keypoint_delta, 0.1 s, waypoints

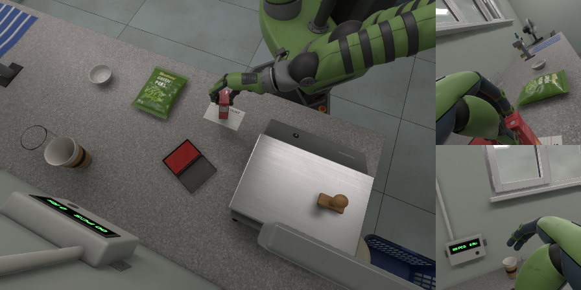R -178 350 599, 11 60 -79, -83 -39 -41, 118, tips 15 -28 141, 23 110 144, 6 110 144. L -10 615 363, -43 90 0, 90 43 -1, 26, tips 15 -16 147, 23 -56 144, 6 -58 144. Camera 714, -5 94 33, 100 5 0

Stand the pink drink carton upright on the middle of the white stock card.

R501500501499499499499499499 L501512500487495500512506500t501495500i499503499m500502499
